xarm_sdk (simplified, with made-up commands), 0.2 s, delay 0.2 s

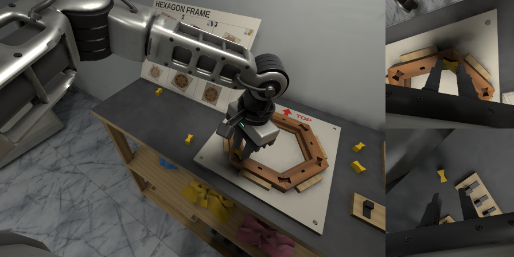R 284 -609 83, 0 0 -100, -71 71 0, 32. L 404 -35 67, 0 0 -100, 76 65 0, 27. Base. Camera 116 19 443, 65 16 -75, 25 -97 0
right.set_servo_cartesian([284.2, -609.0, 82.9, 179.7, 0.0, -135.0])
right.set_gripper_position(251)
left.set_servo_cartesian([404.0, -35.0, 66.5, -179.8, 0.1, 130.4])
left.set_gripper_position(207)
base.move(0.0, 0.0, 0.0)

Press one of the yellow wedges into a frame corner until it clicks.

right.set_servo_cartesian([275.4, -633.7, 70.4, 180.0, 0.1, -132.1])
left.set_servo_cartesian([404.0, -34.8, 66.5, -179.8, 0.1, 130.3])
left.set_gripper_position(0)
base.move(-0.1, 0.0, 0.0)
